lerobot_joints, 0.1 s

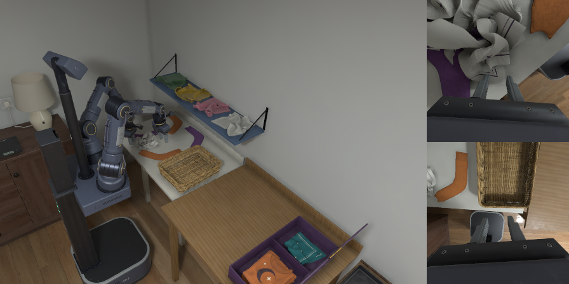R joints -53 23 -34 105 -11 56 14, 427 -102 322, 13 0 -99, 18 -98 3, 40. L joints 27 50 -6 100 -35 23 -49, 412 385 5, -1 0 -100, -77 -64 1, 35. Torso joints 585. Base. Camera -292 -1469 1445, 50 63 -60, 80 -60 4
{"right_j1.pos": -52.6, "right_j2.pos": 22.6, "right_j3.pos": -34.4, "right_j4.pos": 104.9, "right_j5.pos": -10.8, "right_j6.pos": 56.1, "right_j7.pos": 14.4, "right_grip.pos": 36, "left_j1.pos": 27.4, "left_j2.pos": 50.5, "left_j3.pos": -5.6, "left_j4.pos": 100.4, "left_j5.pos": -35.0, "left_j6.pos": 22.9, "left_j7.pos": -49.3, "left_grip.pos": 32, "t1.pos": 584.9, "forward.pos": 0.0, "left.pos": 0.0, "turn_left.pos": 0.0}

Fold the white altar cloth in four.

{"right_j1.pos": -52.6, "right_j2.pos": 22.6, "right_j3.pos": -34.4, "right_j4.pos": 105.0, "right_j5.pos": -10.8, "right_j6.pos": 56.1, "right_j7.pos": 14.4, "right_grip.pos": 36, "left_j1.pos": 28.3, "left_j2.pos": 50.4, "left_j3.pos": -5.0, "left_j4.pos": 99.7, "left_j5.pos": -34.9, "left_j6.pos": 23.3, "left_j7.pos": -50.2, "left_grip.pos": 40, "t1.pos": 584.9, "forward.pos": 0.0, "left.pos": 0.0, "turn_left.pos": 0.0}
